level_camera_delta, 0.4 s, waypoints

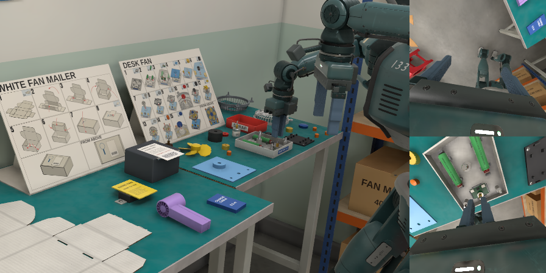R 288 608 1846, -1 100 2, 75 0 66, 15. L 268 334 1126, 0 100 0, -4 0 100, 110. Base. Camera 679, 3 33 94, 100 -8 0

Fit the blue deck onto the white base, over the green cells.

R433471446500551500540 L500500500 B500500500
